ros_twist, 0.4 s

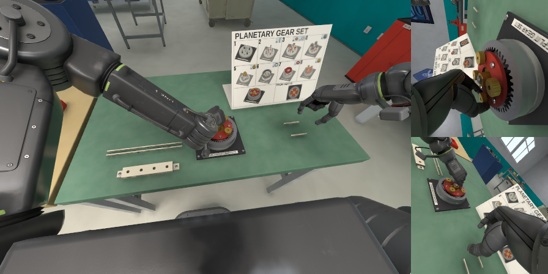R 351 -341 182, 1 0 -100, 82 58 1, 25, tips 12 13 105, 12 66 106, 5 36 62, -9 33 55, -18 33 50. L 455 -65 79, 66 26 -71, -36 93 1, 10, tips 14 -23 104, 13 -54 105, 5 -37 53, -8 -36 47, -18 -35 43. Base. Head -7 57. Camera 121 -10 482, 54 -6 -84, -12 -99 0

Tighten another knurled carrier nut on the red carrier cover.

right_twist: {linear: {x: 0.000, y: 0.000, z: 0.000}, angular: {x: 0.00, y: 0.00, z: 0.00}}
right_gripper: {position: 0.025}
right_thumb: {thumb_x: 0.000, thumb_y: 0.000, thumb_z: 0.000}
right_index: {index_x: 0.000, index_y: 0.000, index_z: 0.000}
right_middle: {middle_x: 0.000, middle_y: 0.000, middle_z: 0.000}
right_ring: {ring_x: 0.000, ring_y: 0.000, ring_z: 0.000}
right_little: {little_x: 0.000, little_y: 0.000, little_z: 0.000}
left_twist: {linear: {x: 0.000, y: 0.001, z: 0.000}, angular: {x: -0.01, y: 0.00, z: -0.38}}
left_gripper: {position: 0.000}
left_thumb: {thumb_x: 0.000, thumb_y: 0.000, thumb_z: 0.000}
left_index: {index_x: 0.000, index_y: 0.000, index_z: 0.000}
left_middle: {middle_x: 0.000, middle_y: 0.000, middle_z: 0.000}
left_ring: {ring_x: 0.000, ring_y: 0.000, ring_z: 0.000}
left_little: {little_x: 0.000, little_y: 0.000, little_z: 0.000}
cmd_vel: {linear: {x: 0.000, y: 0.000}, angular: {z: 0.000}}
head: {pan: 0.00, tilt: 0.00}
